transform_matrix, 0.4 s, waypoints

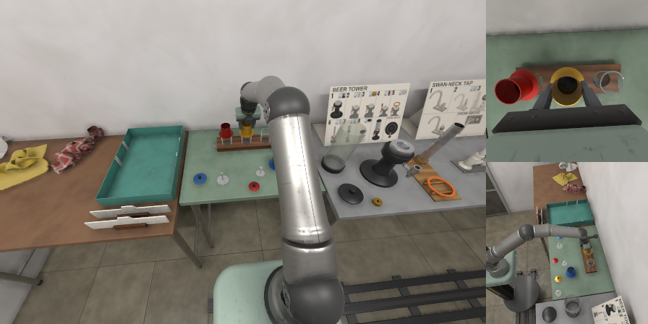R 746 55 127, 26 2 -97, 5 -100 0, 53. Base. Camera 9 143 724, 64 -6 -76, -9 -100 0
matrix: 0.964 0.054 0.261 0.746 0.051 -0.999 0.017 0.055 0.262 -0.003 -0.965 0.127; gripper: 0.053
base: 0.000 0.000 0.000

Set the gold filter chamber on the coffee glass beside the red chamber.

gripper: 0.068
